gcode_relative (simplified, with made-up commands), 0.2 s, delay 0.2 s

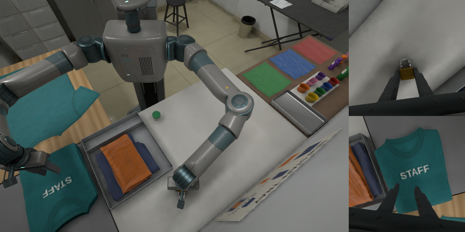R 644 -342 969, 0 0 -100, 12 -99 0, 46. L 700 214 815, 0 0 -100, -4 -100 0, 39. Base. Camera 833 168 1715, -52 2 -85, 2 100 1

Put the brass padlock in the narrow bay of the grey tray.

T2 G91 G1 X-0.5 Y-1.0 Z21.6 A-0.1 B-0.3 C0.5 S32.6
